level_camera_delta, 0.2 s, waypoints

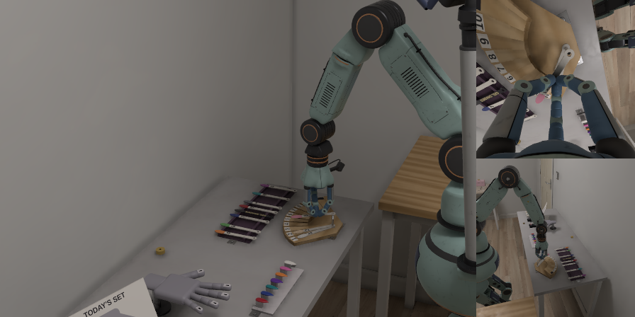R 201 903 1676, 1 100 -1, 12 -2 -99, 1, tips 0 -9 147, 7 5 147, -5 5 147. Base. Camera 1753, -1 40 92, 100 3 0

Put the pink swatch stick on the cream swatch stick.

R500500500500499500499t500508496i493495495m508493494 B500500500
